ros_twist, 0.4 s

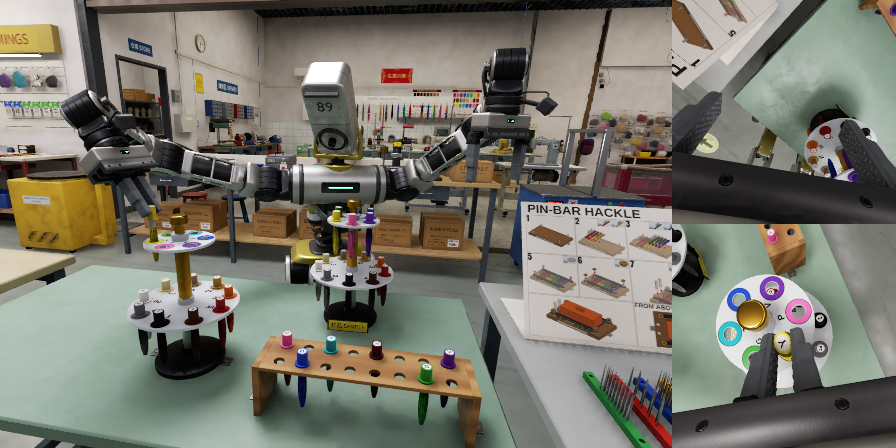R 488 -417 326, 25 51 -82, 90 -44 0, 14. L 490 259 392, 0 0 -100, 26 -97 0, 110. Base. Camera 1176 -169 477, -96 14 -26, 14 99 2

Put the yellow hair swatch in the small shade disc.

right_twist: {linear: {x: 0.003, y: 0.001, z: -0.097}, angular: {x: 0.00, y: 0.00, z: 0.00}}
right_gripper: {position: 0.013}
left_twist: {linear: {x: 0.000, y: 0.000, z: 0.000}, angular: {x: 0.00, y: 0.00, z: 0.00}}
left_gripper: {position: 0.110}
cmd_vel: {linear: {x: 0.000, y: 0.000}, angular: {z: 0.000}}
